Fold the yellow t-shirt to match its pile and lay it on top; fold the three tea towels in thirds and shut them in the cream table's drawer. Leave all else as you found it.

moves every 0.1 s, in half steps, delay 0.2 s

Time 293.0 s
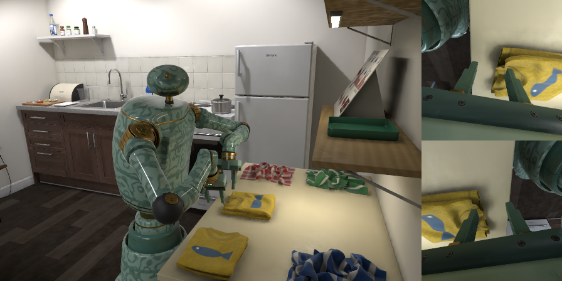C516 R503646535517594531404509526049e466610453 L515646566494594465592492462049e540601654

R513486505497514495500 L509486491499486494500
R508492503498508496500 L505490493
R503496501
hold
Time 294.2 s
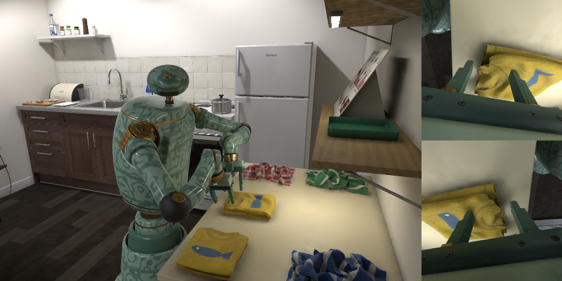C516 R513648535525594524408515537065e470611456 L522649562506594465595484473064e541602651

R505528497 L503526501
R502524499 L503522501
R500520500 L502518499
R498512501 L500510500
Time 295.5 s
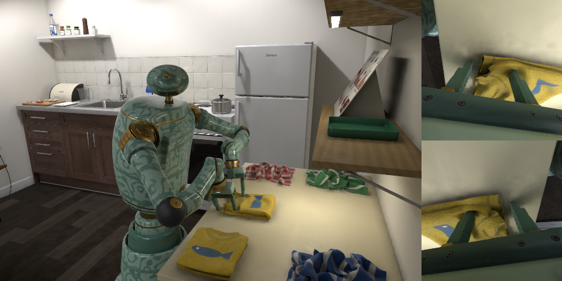C516 R514656534526594523409517537060e467616458 L523656562506594466595484473061e539607651

R512502497497502495494 L511502495497498495493
R512504497497502495500 L513504496496496493500
R510502497499502494492 L511502495496498493493
R512504497498504492500 L511504495498498492500
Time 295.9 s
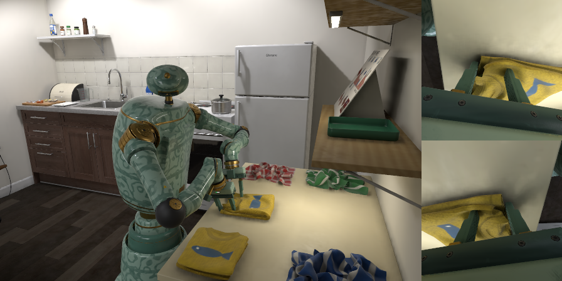C516 R515656534529593522409519537049e467616458 L524656562509593465595481474048e538607651

R510504497498502492495 L511504495498498492494
R512504497497502495500 L511504495496498493500
R512504497499502494493 L510504497497498495494
R513504496499504494500 L512504497497496495500
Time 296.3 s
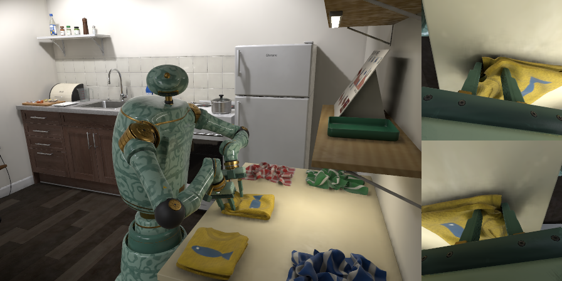C516 R516656533533592520410523538036e466617458 L526656561514592464594476475035e538607651

R510504497499502494494 L509504496497498495493
R510504497497502495500 L509504496497498495500
R508504498497502495493 L508504498497498495494
R510504497499502494500 L510504497497498495500
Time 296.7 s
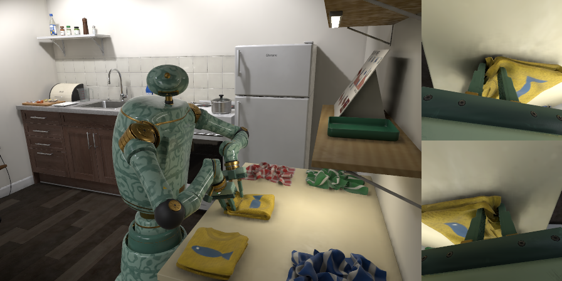C516 R518656533536591519412527539024e466617458 L528656561517591463594473477023e538608651

R507502496500502496493 L508502498499498494493
R507502496498502496500 L508502498499498494500
R505502497498502496495 L506502499498498496495
R504502498497502495500 L504500500498498496500
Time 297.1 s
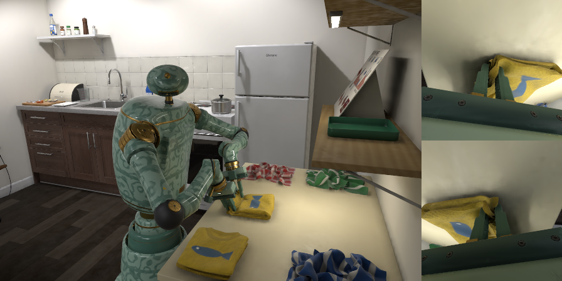C516 R520656532540590518414531540013e466618459 L529656560522590462593469479013e538609651

R501504497497502495495 L503502501500498496495
R499504498498502496495 L500502500500498496495
R497504499498502496495 L500502500500498496495
R498504501499502498495
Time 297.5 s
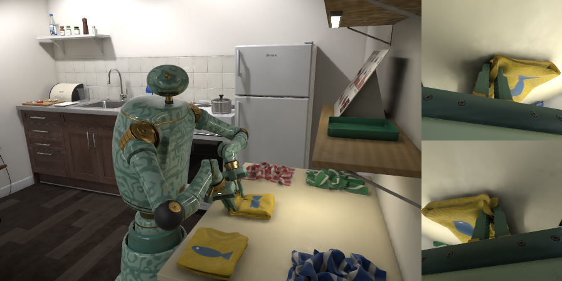C516 R521656532544588516415535540010e465619459 L530655560525589461592466481010e537609651

R500504500500500500495
hold
hold
hold
R497504499
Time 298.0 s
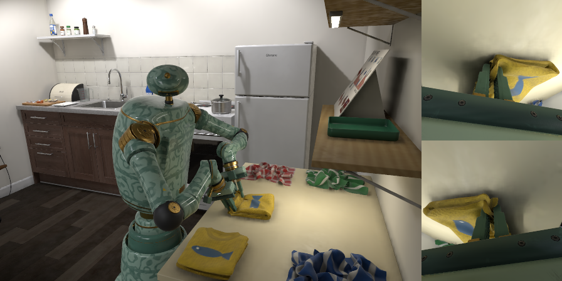C516 R521656532545588515416536541009e465619459 L530656560526588461592465481009e537610651

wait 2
R504484498501500506500 L504482500502502504500
R509462496502498513500 L510462497503504510500
R513452494502496513500 L515452495503504512500
R513450496503496512500 L515450495503504512500
R515452495503496512500 L515450495504504509500
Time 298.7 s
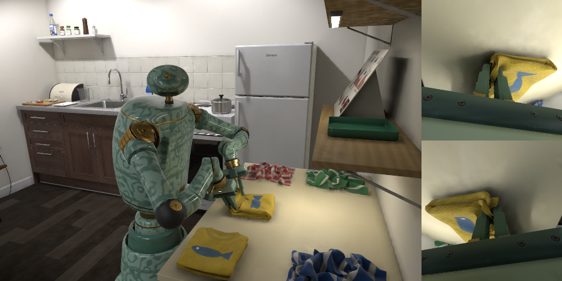C516 R522651531540590517414531540009e469614458 L531651560521590462593469479009e540604650

R519452493503496510500 L519452493504502509500
R520452495504496509500 L521454492503502510500
R520452495504496509500 L521454492503504510500
R522454494503496512500 L522454494503504512500
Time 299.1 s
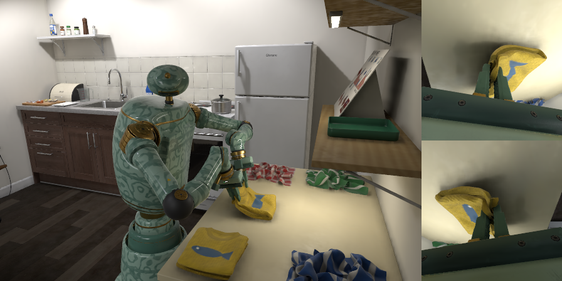C516 R526641530533592520411523539009e475606457 L535640558514592464594477476009e543596648

R522454491503494512500 L522452494503504512500
R522454491503494510500 L522454494503504510500
R522454494503496510500 L522454491503504510500
R523454493503498510500 L525454492503504510500
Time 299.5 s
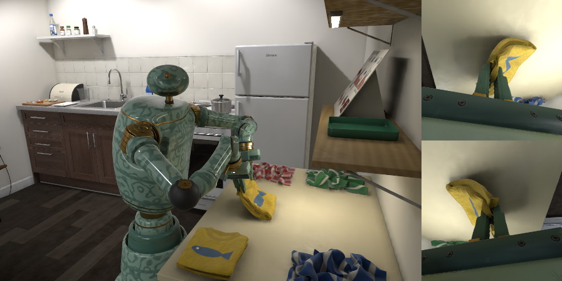C516 R530631528525594524408515536009e480598457 L540631557505594466595485473009e546589647

R525454492503496510500 L525454492504502509500
R525456492504496509500 L525456492504502509500
R523454493504496509500 L523454493503504510500
R522454494503496510500 L522454494503504510500
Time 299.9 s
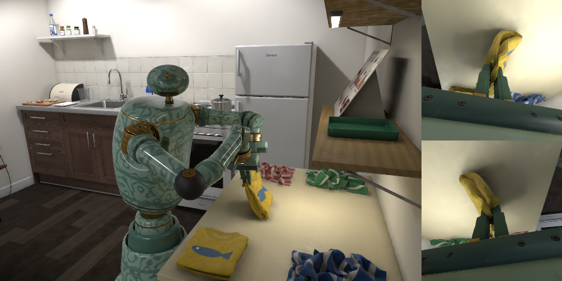C516 R535621527517595526406507534009e484590458 L545621555498595469595492470009e547582643

R517452494502498508500e520470513 L517452494503502510500
R515452495 L513452496
R511450495501500502500 L512450497
R509448496 L509446496
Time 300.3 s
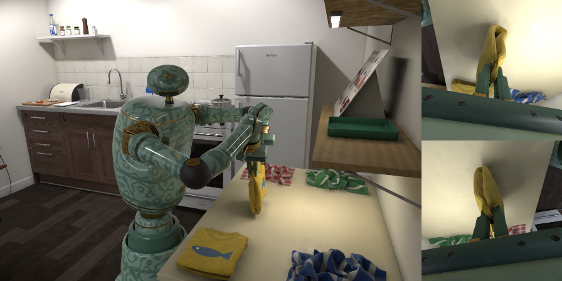C516 R540612526510595529405500532009e488583460 L549611553490595471595500468009e548575640

R508450498 L507448496
R504468498 L504468498
R500488500
hold
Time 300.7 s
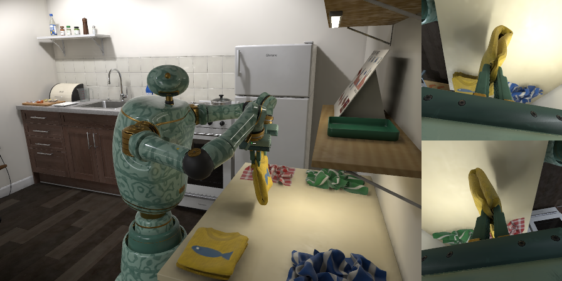C516 R542601525510595529405500533009e489576461 L551601553490595471595500468009e548569638

hold
R498498501
hold
L500498500
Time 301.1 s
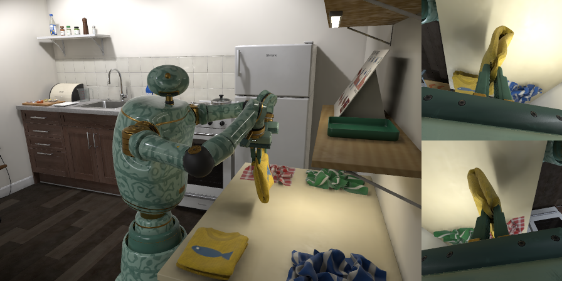C516 R542601525510595529405500533009e489576461 L551601553490595471595500468009e548569638

hold
L498498501
hold
hold
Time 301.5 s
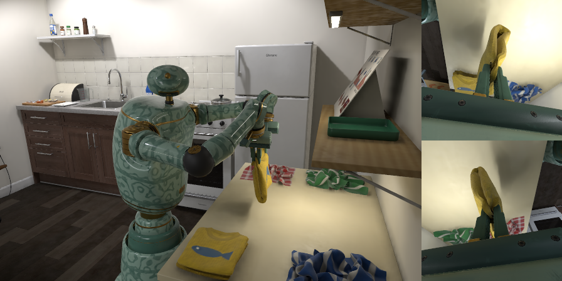C516 R542601525510595529405500533009e489576461 L551601552490595471595500468009e548569638

hold
hold
hold
hold
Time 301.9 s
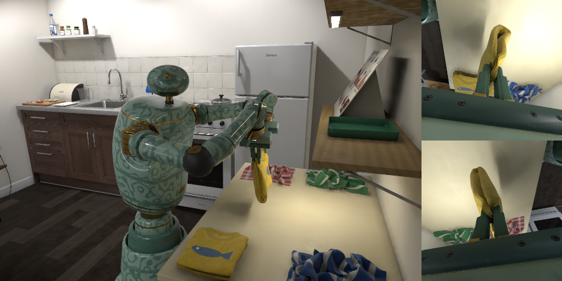C516 R542601525510595529405500533009e489576461 L551601553490595471595500468009e548569638

hold
hold
hold
hold
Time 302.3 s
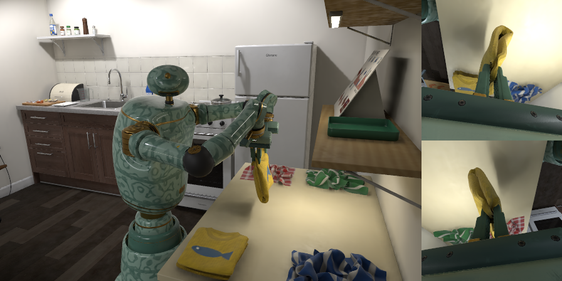C516 R542601525510595529405500533009e489576461 L551601553490595471595500468009e548569638

hold
hold
hold
hold
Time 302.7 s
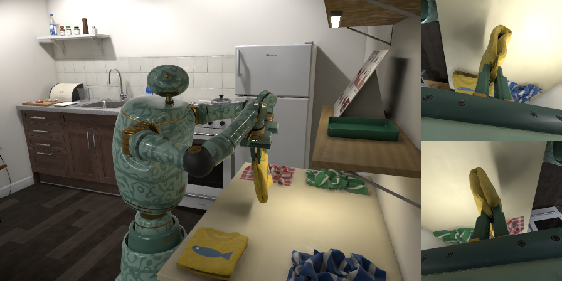C516 R542601525510595529405500533009e489576461 L551601553490595471595500468009e548569638

hold
hold
hold
hold
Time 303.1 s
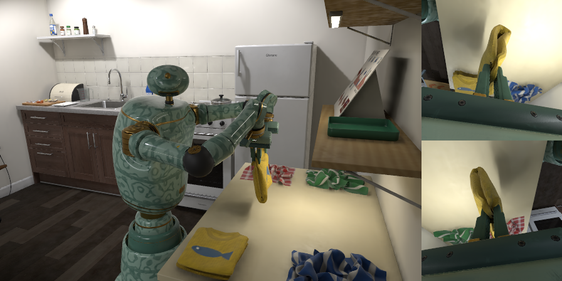C516 R542601525510595529405500533009e489576461 L551601553490595471595500468009e548569638

hold
hold
B500500494
B500499483
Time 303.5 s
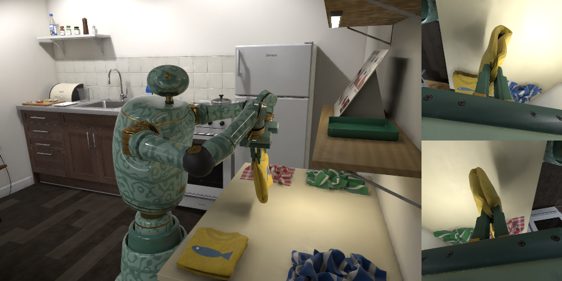C516 R542601525510595529405500533009e489576461 L551601553490595471595500468009e548569638

B501498471
B501498460
B501498449
B501497440
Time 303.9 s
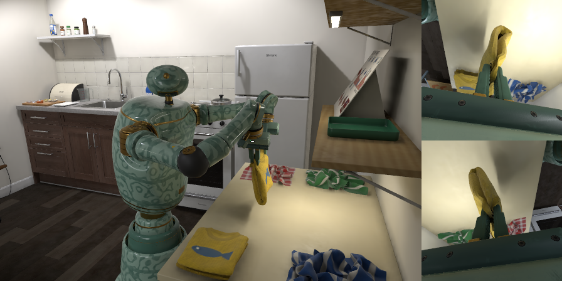C516 R538601517512595528408500538009e480576456 L549600545489595471593500462009e553569628

B502497432
B502497428
L500500500500502500500 B502496422
L498498501 B501496420
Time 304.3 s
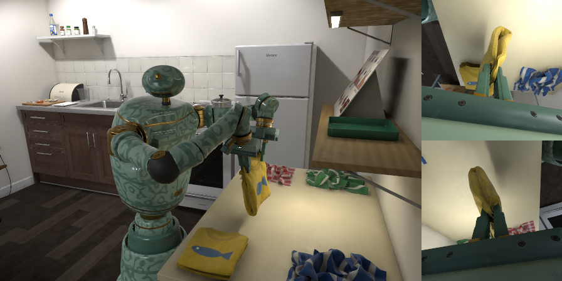C516 R525601497517595526416500554009e455576446 L541601521483595474584500446009e560569601

B501496421
B502496423
B502496426
B502497432
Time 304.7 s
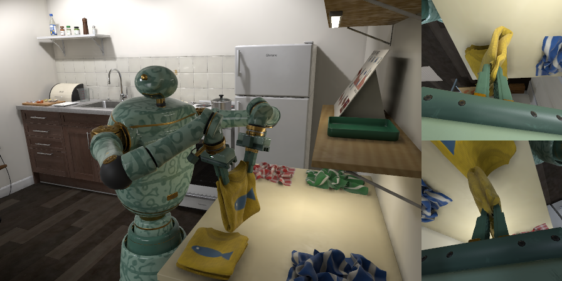C516 R503601474522595522431500572008e423576442 L524600495478595479569500428009e561569568

B501497439
B501498449
B501498459
B501499470
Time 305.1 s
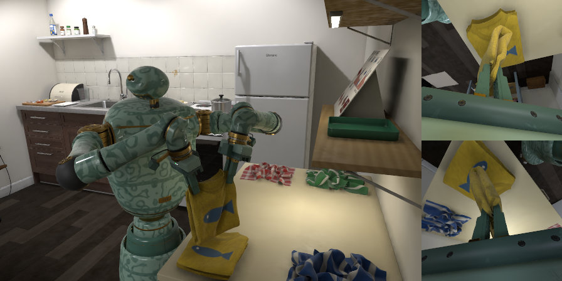C516 R482601460526595517446500584008e398576443 L506601476474595484554500416009e557569542

B500499482
hold
hold
hold
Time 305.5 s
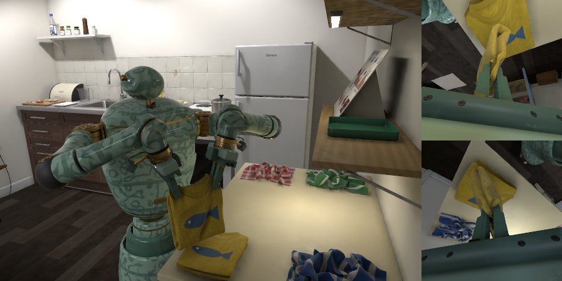C516 R472601455527595515453500588008e390576445 L498601469473595486547500412009e554569534

hold
hold
hold
hold
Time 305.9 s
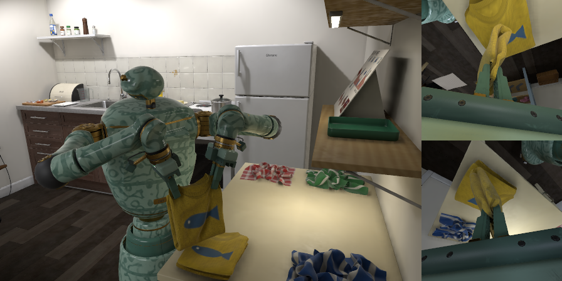C516 R472601455527595515453500588008e390576445 L498600470473595485547500412009e554569534

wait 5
R501498497497514499500 L506498486497512499500
R501498493494526496500 L513498471495522498500
R502498490492530497500 L514500464494526496500
R503498492494530496500 L514500464493526495500
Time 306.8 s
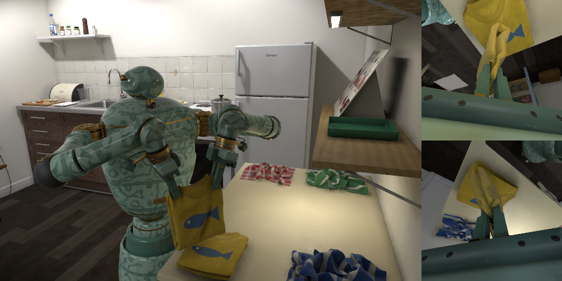C516 R473601455529595510461502592008e389576445 L499600466472595486540499409009e553570532

R503500492495532498500 L513500463492528497500
R503500492493532499500 L511500463493528499500
R505502491493532499500 L511502463492528497500
R507502492493532499500 L511502463492528497500
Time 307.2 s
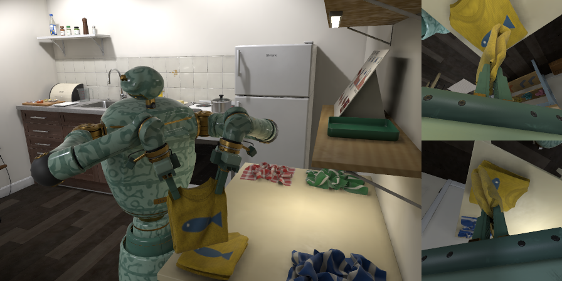C516 R473601453532595501479506598008e388574445 L502601459471595487524494403009e550572528

R507504492493532499500 L511502463492528497500
R507502492493532499500 L509504464493526499500
R507504492493532499500 L508504463493526499500
R508506494492532502500 L508506463491526500500
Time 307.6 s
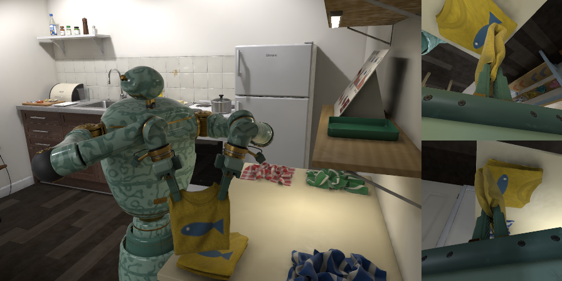C516 R475602451531594487505512599008e390570445 L504601450469594489502489401008e543574521

R510508493492532502500 L507508463491528500500
R512508492492532502500 L507510465493528499500
R510512493494532501500e527492505 L504510462494528501500
R510512493494530501500 L503512465492524502500
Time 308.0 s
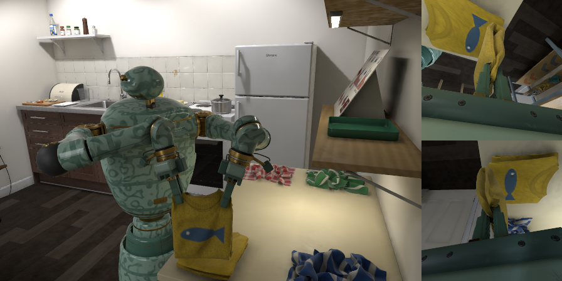C516 R477604449525594476528517595008e394566446 L506603442466594491482484403008e536575515

R506508495496518500500 L501508479494516501500
L502502495497506499500
R499498503500502500500
hold
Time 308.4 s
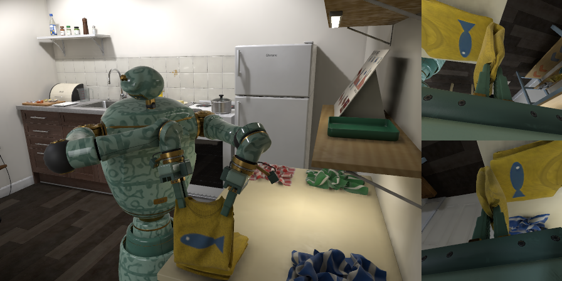C516 R479606447522593470541520589008e398566446 L506605437464593492471480406008e530575511

hold
hold
hold
hold
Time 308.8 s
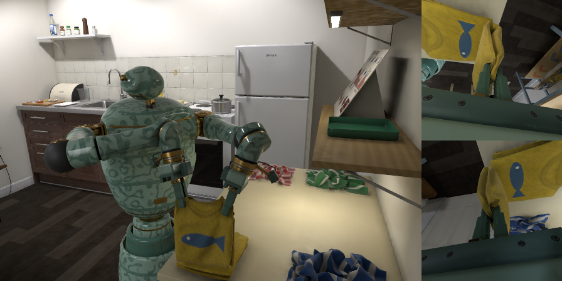C516 R479606448521593470541519589008e398565446 L506605437464593492471480406008e530575512

hold
hold
hold
hold
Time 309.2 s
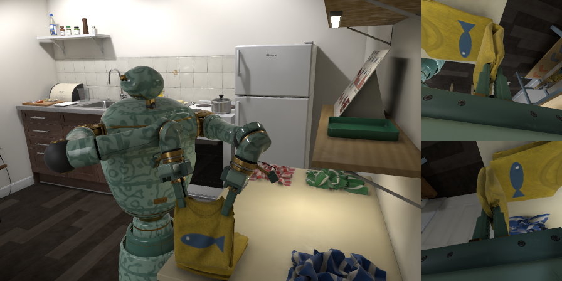C516 R479606448521593470541519589008e398565446 L506605437464593492471480406008e530575512

hold
hold
hold
hold
